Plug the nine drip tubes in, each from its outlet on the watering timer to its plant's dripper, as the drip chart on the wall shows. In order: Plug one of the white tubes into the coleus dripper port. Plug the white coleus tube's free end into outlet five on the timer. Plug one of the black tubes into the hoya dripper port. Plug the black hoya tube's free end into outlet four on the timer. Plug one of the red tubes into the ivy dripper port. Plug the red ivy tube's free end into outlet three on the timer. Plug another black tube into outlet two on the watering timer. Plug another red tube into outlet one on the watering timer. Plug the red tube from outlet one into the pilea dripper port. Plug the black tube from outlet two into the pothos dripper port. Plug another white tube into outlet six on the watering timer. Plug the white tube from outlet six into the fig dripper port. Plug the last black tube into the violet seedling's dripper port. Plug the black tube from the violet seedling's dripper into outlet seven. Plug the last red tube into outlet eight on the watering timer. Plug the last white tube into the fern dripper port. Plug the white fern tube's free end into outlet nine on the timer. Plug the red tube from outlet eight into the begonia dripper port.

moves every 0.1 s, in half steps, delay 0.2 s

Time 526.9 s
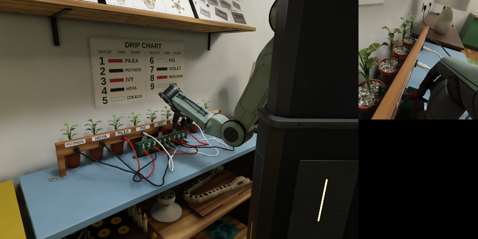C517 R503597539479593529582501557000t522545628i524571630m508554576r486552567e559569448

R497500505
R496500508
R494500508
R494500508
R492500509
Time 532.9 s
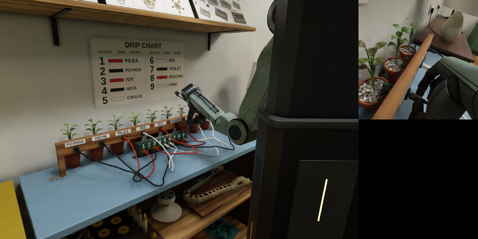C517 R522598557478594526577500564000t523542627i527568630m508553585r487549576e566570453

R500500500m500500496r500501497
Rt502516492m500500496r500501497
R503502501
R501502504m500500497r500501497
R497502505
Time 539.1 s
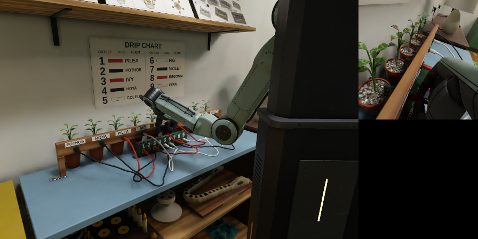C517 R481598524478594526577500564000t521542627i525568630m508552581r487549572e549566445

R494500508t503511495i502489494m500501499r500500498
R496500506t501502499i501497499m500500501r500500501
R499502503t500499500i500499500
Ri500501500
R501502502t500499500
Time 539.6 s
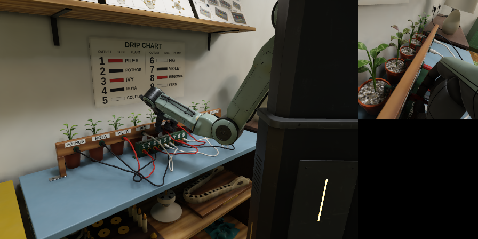C517 R481597524478594526577500564001t520541628i524568630m508553578r487550570e549566445

hold
R504498499t501496500i500503499
R506488498t502492501i499509499m500499504r500499503
R509474495t502489502i498515499m500500507r500499506
R516456491500498500500t501489501i498513500m500500507r500499507
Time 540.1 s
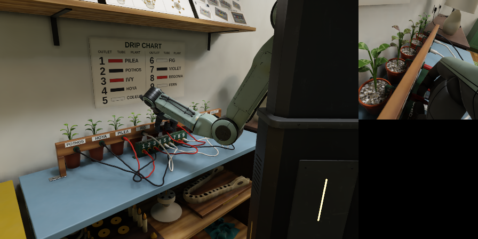C517 R481597524478594526576500565005t520538628i524571630m508553579r487550571e549566445

R529444484500492500500t500490501i499510501m500501506
R549444476500486500500t500494500m500500504r500500503
R564446471500480500500t500498499m500500503
R572446468499478498500
R574448468499478498500t500501500
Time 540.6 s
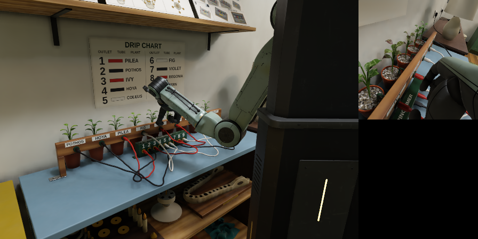C517 R489583520475594524571500570028t522523629i522588630m508552588r487548579e556570442

R561458474500480500500
R544470481500486500500
R525486492
R510498499499498498500
hold
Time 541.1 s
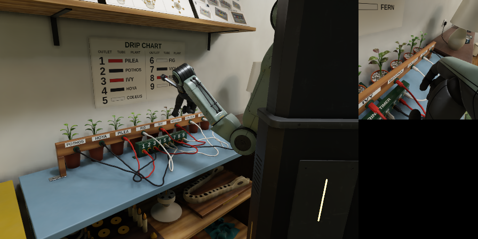C517 R504571512472594520558500581027t522524629i522588631m508552589r487549579e566573437

hold
hold
hold
hold
hold
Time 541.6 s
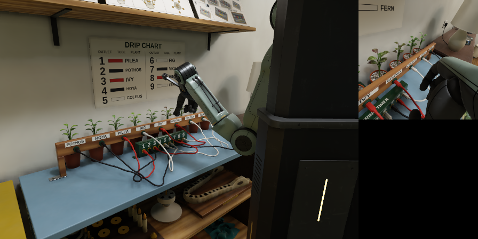C517 R505571512472594520557500582027t522524629i522588631m508552589r487549579e566573437

hold
hold
hold
hold
hold
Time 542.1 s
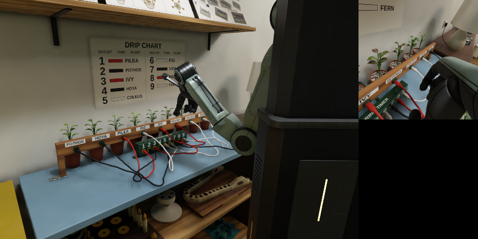C517 R504571512472594520557500582027t522524629i522588631m508552589r487549579e566573437

done
